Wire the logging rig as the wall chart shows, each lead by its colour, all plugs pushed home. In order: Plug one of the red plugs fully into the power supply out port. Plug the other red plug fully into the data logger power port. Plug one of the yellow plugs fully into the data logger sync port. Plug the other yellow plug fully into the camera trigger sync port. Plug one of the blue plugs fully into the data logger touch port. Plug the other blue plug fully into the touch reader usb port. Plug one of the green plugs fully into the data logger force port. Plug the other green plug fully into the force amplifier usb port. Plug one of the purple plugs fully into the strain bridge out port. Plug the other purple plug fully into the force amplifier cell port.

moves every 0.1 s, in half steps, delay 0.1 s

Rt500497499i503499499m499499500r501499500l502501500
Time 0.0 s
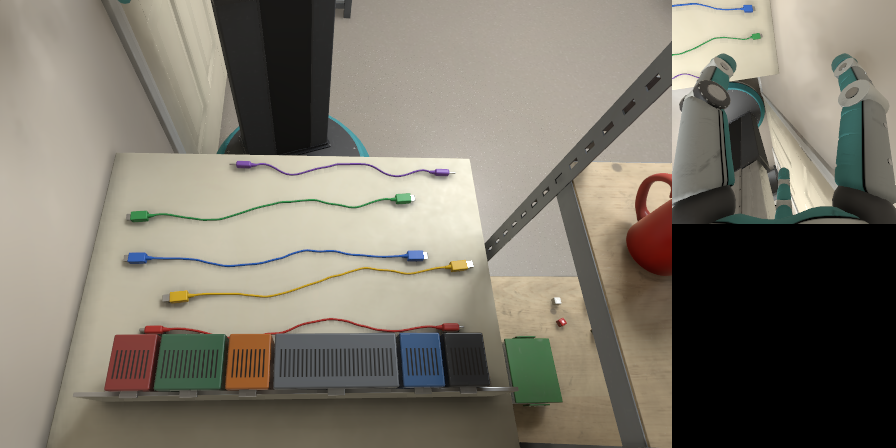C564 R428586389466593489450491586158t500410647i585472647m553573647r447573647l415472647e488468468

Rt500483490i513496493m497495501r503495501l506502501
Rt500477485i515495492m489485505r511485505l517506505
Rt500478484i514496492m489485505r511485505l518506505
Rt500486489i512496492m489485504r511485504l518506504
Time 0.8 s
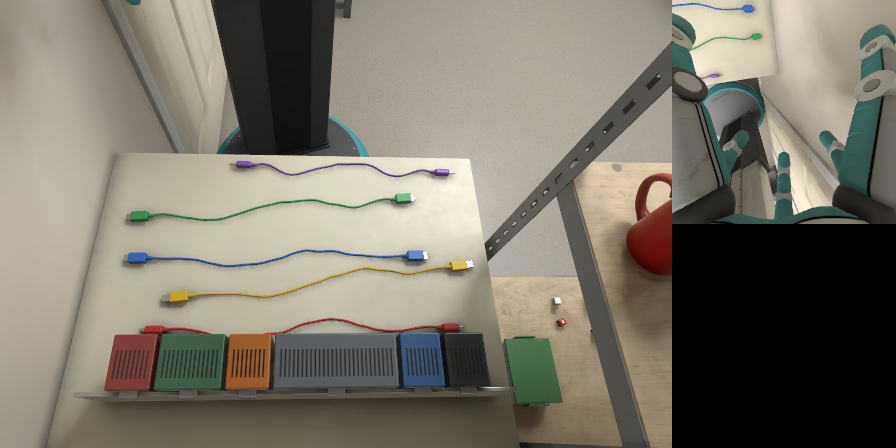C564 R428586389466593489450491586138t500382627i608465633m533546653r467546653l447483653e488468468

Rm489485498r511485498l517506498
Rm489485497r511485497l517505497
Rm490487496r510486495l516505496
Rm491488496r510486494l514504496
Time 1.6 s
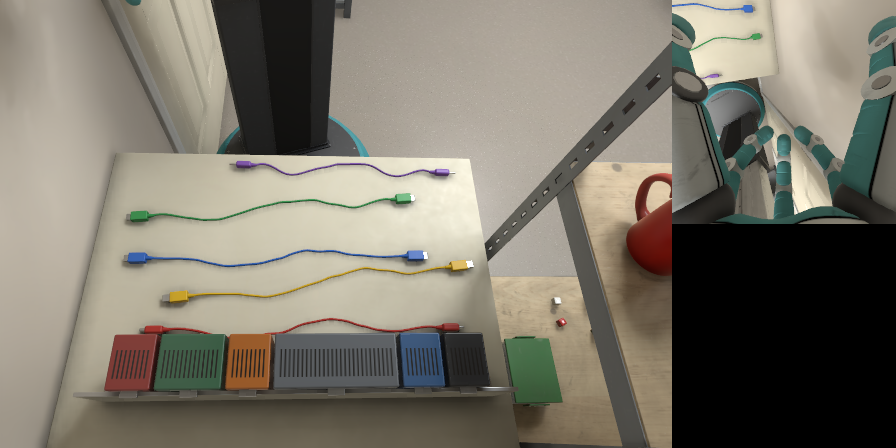C564 R428586389466593489450491586089t500381627i611464629m513517647r490513644l479493647e488468468

R505510482495496497500r508488490
R507514475495494497500r508489489
R511520467493494498500r508490489
R515524460492492496500r507491488
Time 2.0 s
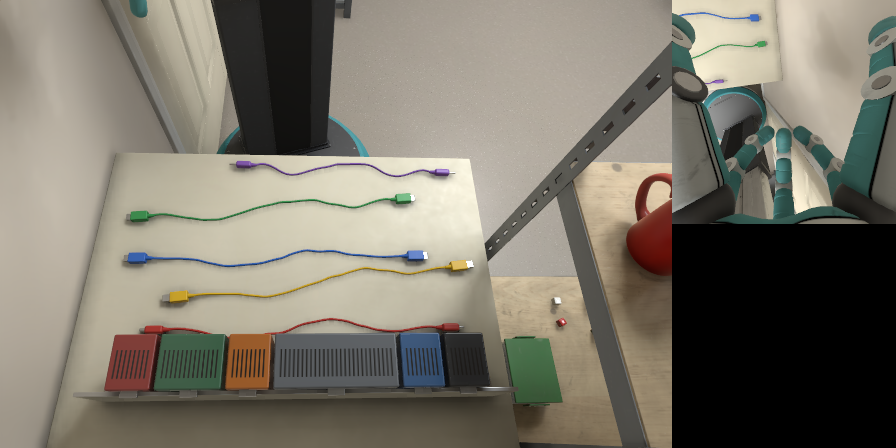C564 R430589384468593486447495585079t500381627i611464629m512516646r502497630l480494647e486468465

R517528455490492495500r506491487
R520530450487492493500r506492487
R525534446487490493500r505493486
R530538442487488492500r505494487
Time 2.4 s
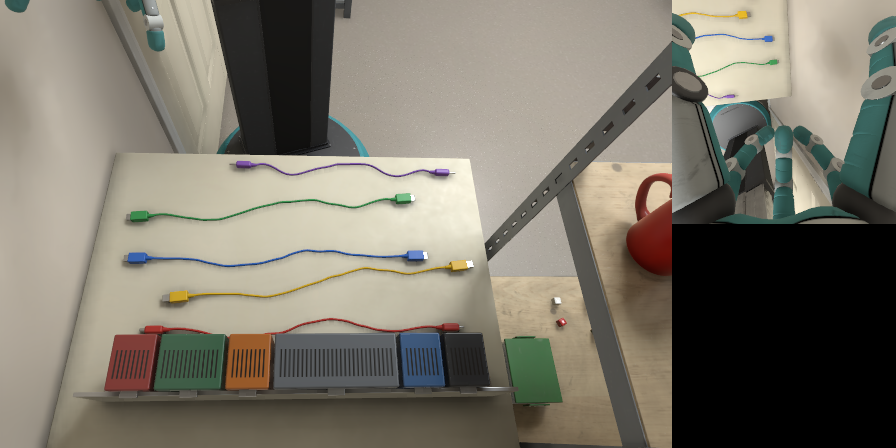C564 R434595373472593477442503582087t500381627i611464629m512517646r509487615l480494647e482467457

R534540441485488492500r503496489
R538542440485490492500r501498491
R542546441482490491500r500499493
R545548442482490491500r500500494
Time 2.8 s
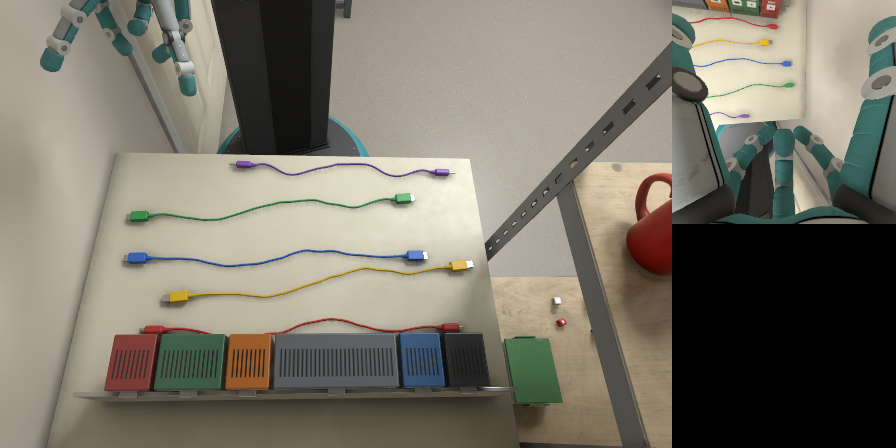C564 R442604360480592466437514576091t500381627i611464629m512517646r513482602l480494647e477468444

R548550445482490491500r500500494
R553552448482490489500r500501494
R556552451482490489500
R555552455482492491500
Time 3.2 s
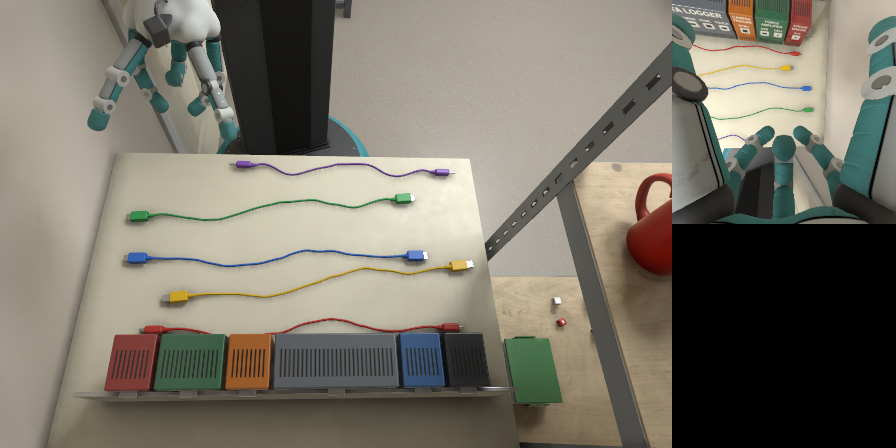C564 R451614349488588455433526570091t500381627i611464629m512517646r513483595l480494647e473472429

R554552460482492491500
R554550466482492491500
R554548472482494491500
R552546477482494491500
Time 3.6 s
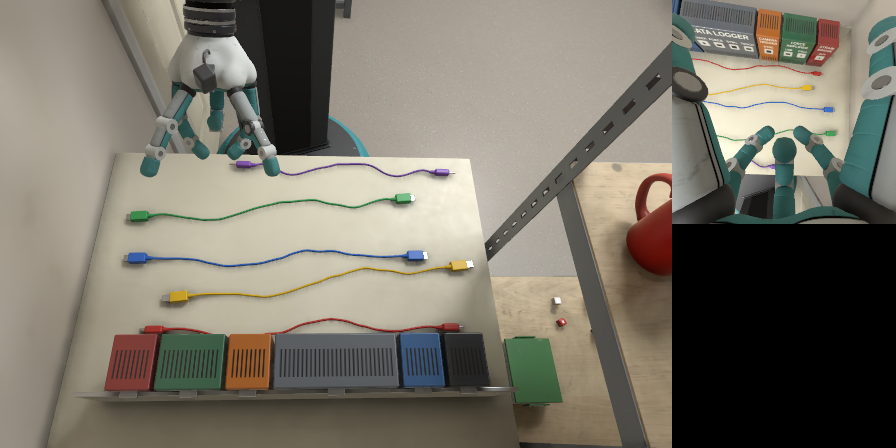C564 R465626339497582443432540561091t500381627i611464629m512517646r513483593l480494647e473479413

R548544481484494490500
R544542486485496492500
R541540491485496492500
R539536496487496493500
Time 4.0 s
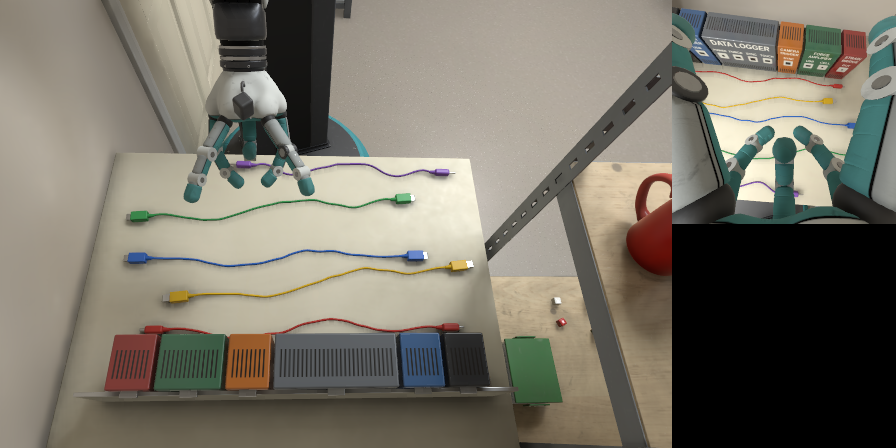C564 R475636334504575434432550554091t500381627i611464629m512517646r513483593l480494647e475488399

R535532499488496495500
R530530501488496495500
R526526502490498495500
R522522504492498496500
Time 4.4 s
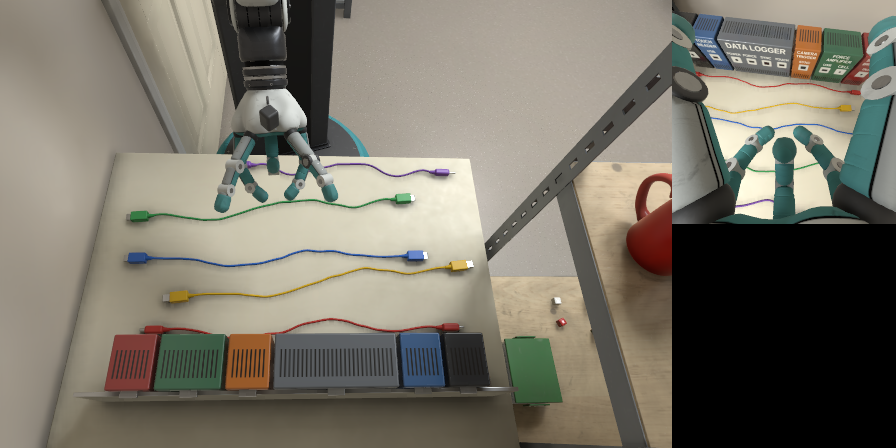C564 R483643333508569428433557547091t500381627i611464629m512517646r513483593l480494647e477497389

R520520504492498496500
R516516505
R512512505495500497500
R508508504
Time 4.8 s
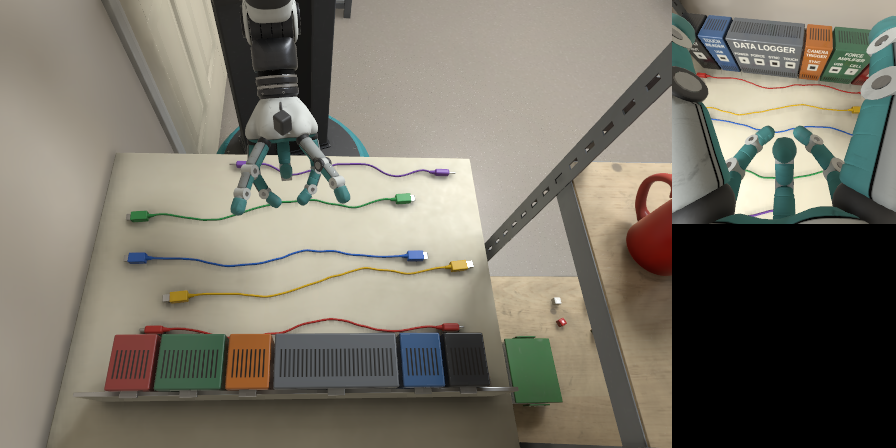C564 R487647334510566425434561544091t500381627i611464629m512517646r513483593l480494647e480504384

R503504503497498499500
R501500504
hold
hold
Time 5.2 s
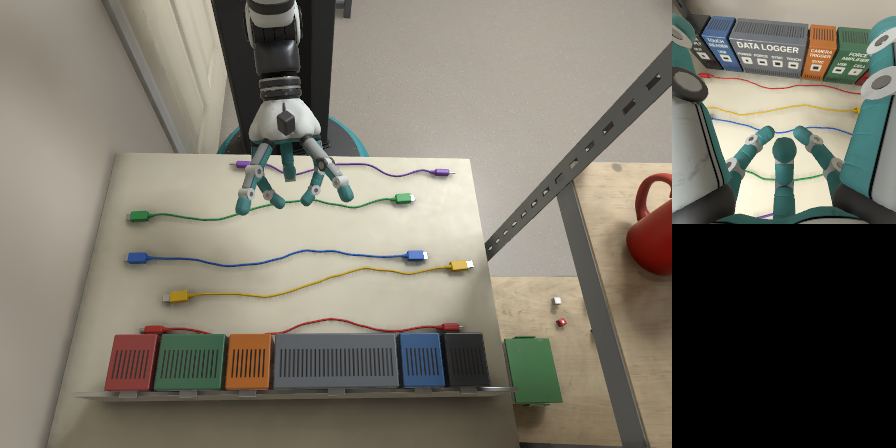C564 R488648334512564424434562543091t500381627i611464629m512517646r513483593l480494647e481506382

hold
hold
hold
R497496503
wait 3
B501501499
B508506494
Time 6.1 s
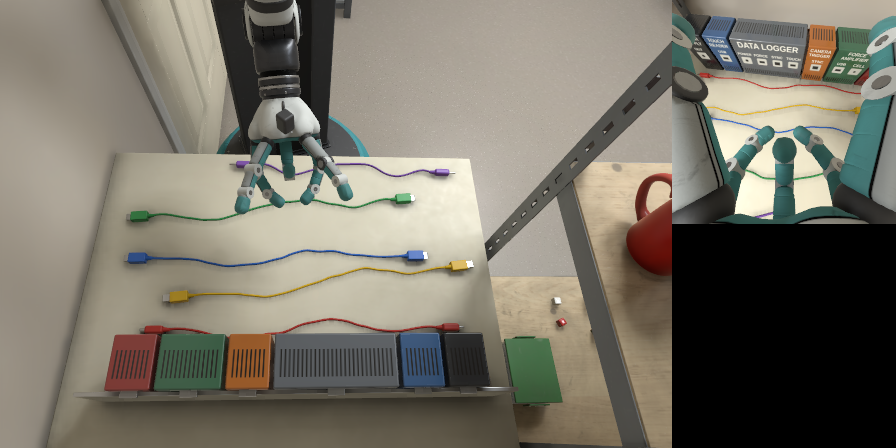C564 R488648334512564424434562543091t500381627i611464629m512517646r513483593l480494647e480506383

B519513487
B530521479
B538526474
B542528471
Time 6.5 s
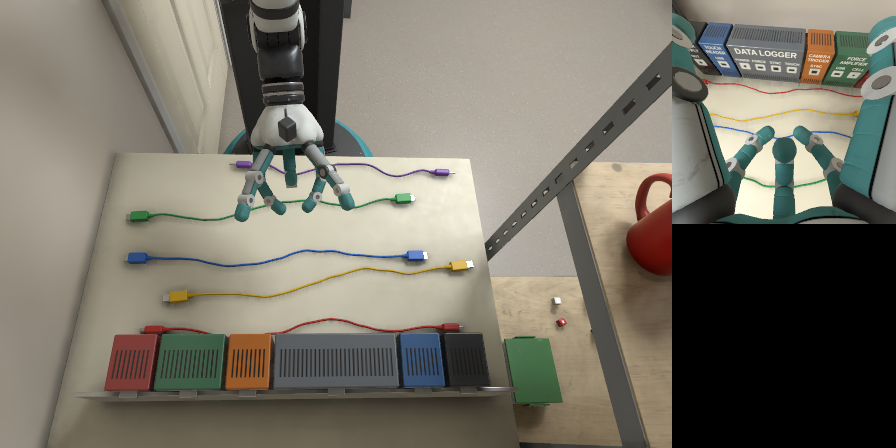C564 R489648329509564424436562545091t500381627i611464629m512517646r513483593l480494647e484506377

B540527472
B534524476
B525518482
B514509489
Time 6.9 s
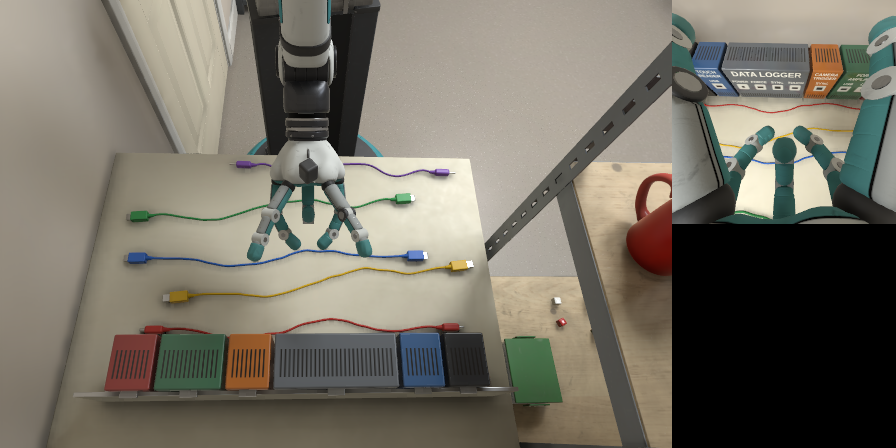C564 R495648315503565424440562550091t500381627i611464629m512517646r513483593l480494647e493506364

hold
hold
hold
hold
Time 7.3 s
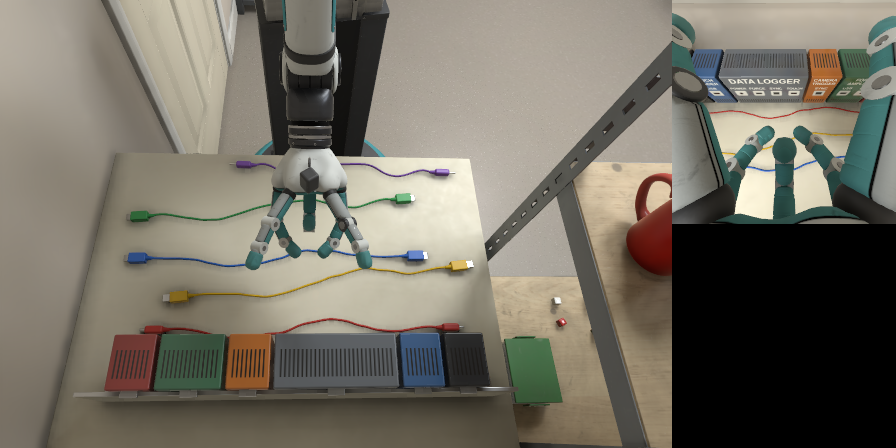C564 R495648313501564423441562551091t500381627i611464629m512517646r513483593l480494647e494505362

hold
hold
hold
hold
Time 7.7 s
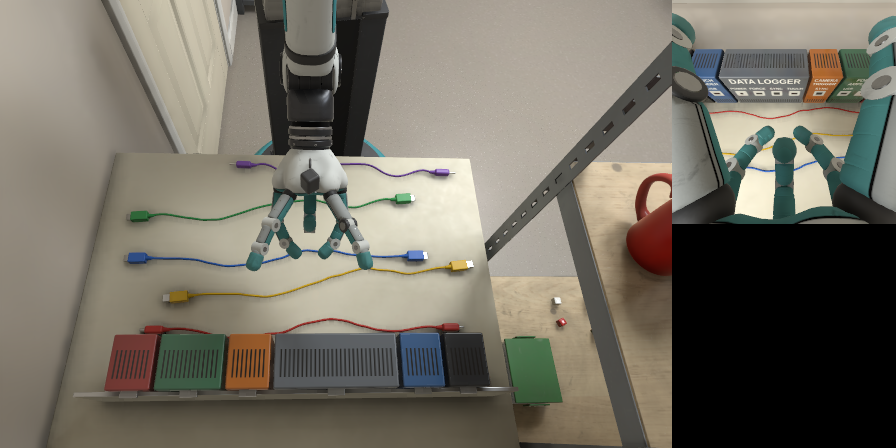C564 R495648313501564423441562551091t500381627i611464629m512517646r513483593l480494647e494506362

hold
hold
Ri493502506
Ri486504510
Ri485505511
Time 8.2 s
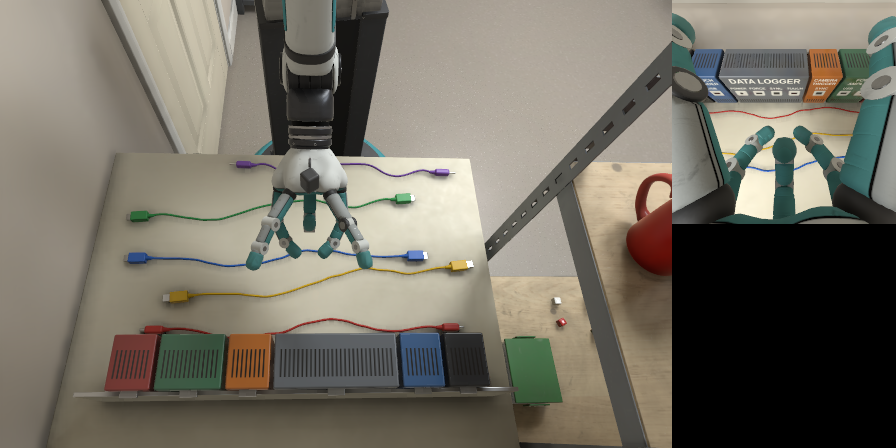C564 R495648313501564423441562551091t500381627i611464630m512517646r513483593l480494647e494506362

Ri484505510
Ri484506508
Ri483506508
Ri483506506
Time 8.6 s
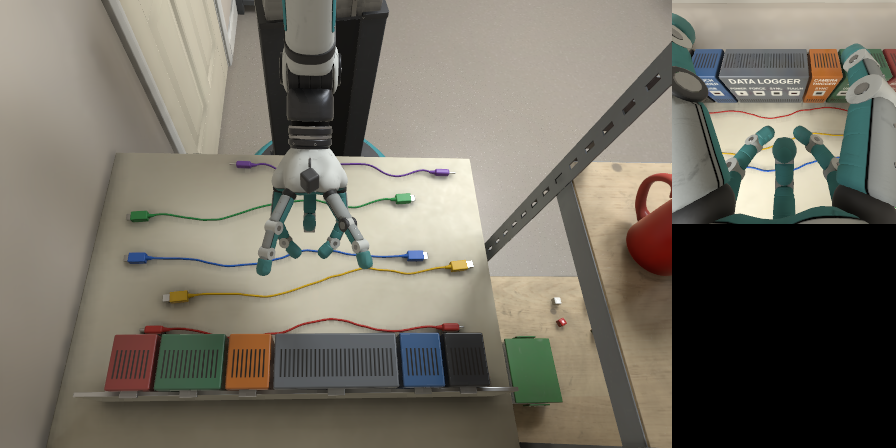C564 R495648313501564423441562551091t500381627i591470643m512517646r513483593l480494647e494506362

Ri483505505
Ri482506504
Ri482506503
Ri482506502
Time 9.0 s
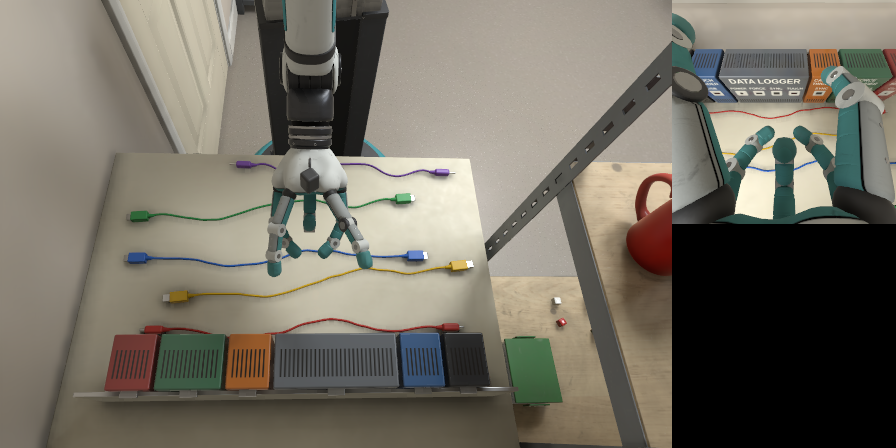C564 R495648313501564423441562551091t500381627i571477650m512517646r513483593l480494647e494506362

Ri482506501
R501498502i482506499
R507502502500494500500i483506498
R516506499500488500500i483505497
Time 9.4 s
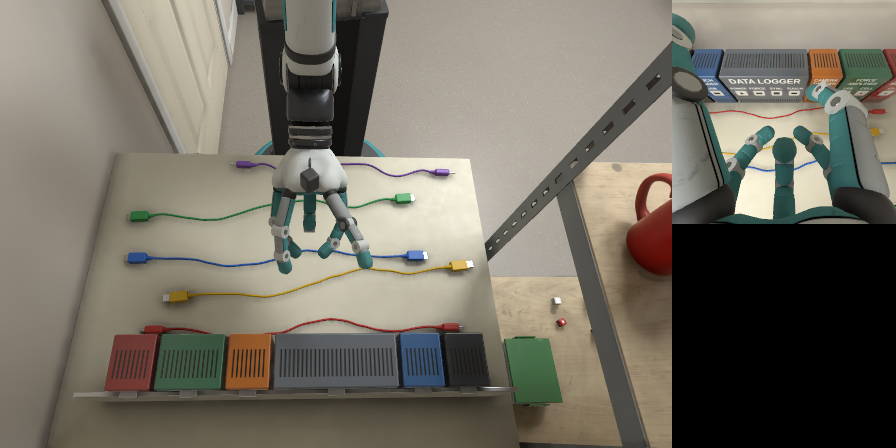C564 R495648313501564423441562551091t500381627i549484652m512517646r513483593l480494647e494506362

R530510497503480501500i483505496
R545514496503472501500i484505495
R553518494503466501500i484505494
R555518493503464501500i485505494
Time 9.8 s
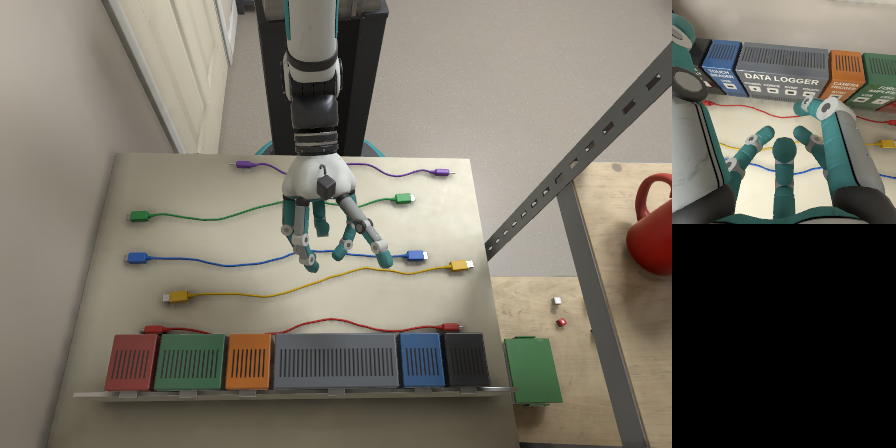C564 R502650312511565425433561543091t500381627i528491648m512517646r513483593l480494647e495507360

R555518493504464501500i487504495
R555518493504464501500i488504495
R556518493502464499500i489504495
R556520493502466499500i489504494
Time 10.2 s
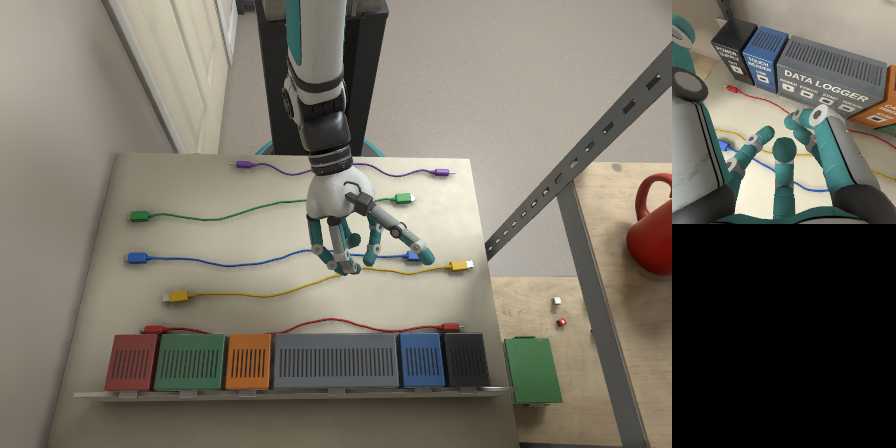C564 R515655310530568432423559525091t500381627i512496641m512517646r513483593l480494647e497511358

R555520493504466501500i489504494
R556520491504466501500i490503494
R558526486503468501500i490503494
R562530483503470501500i491503493
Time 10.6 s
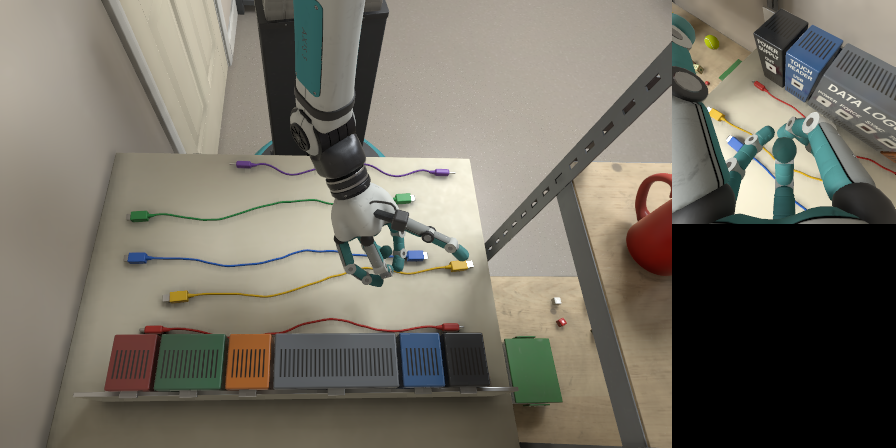C564 R528660308545569444419558507091t500381627i499500635m512517646r513483593l480494647e500515355

R561534481503474503500i493502495
R559534479503478503500
R545526484503484501500
R527516492502490499500
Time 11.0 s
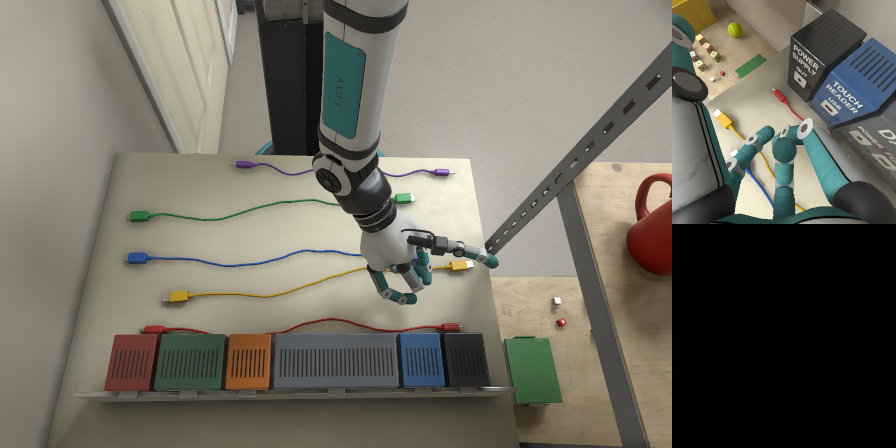C564 R540666305553571454418556493091t500381627i491503629m512517646r513483593l480494647e507522352

R512506498
hold
hold
hold
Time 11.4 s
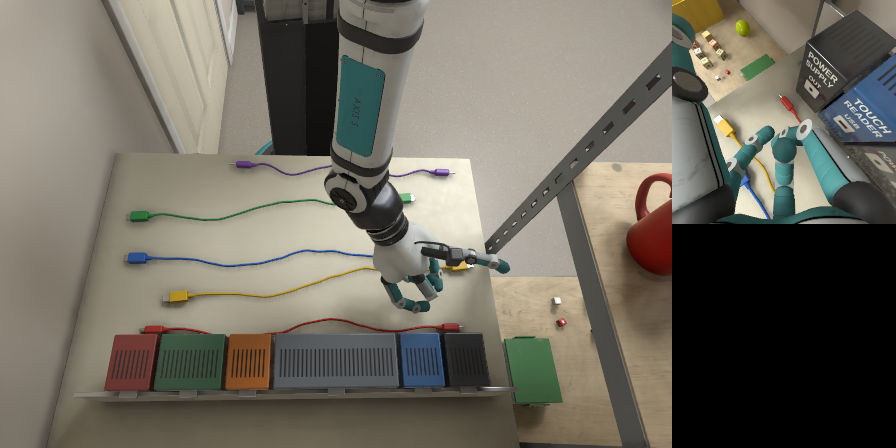C564 R546670303556572458418556488091t500381627i490503628m512517646r513483593l480494647e509525351

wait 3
R506506492500498500500
R515516481
R526526469498496501500
R532530463498496501500
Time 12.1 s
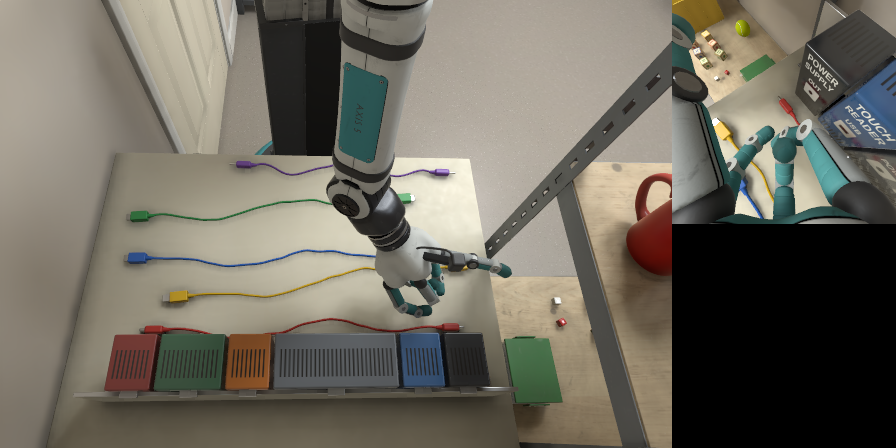C564 R547672301556572459418557488091t500381627i490503628m512517646r513483593l480494647e510527350

R528534470
R517532482500498500500
R508528491
R501522497
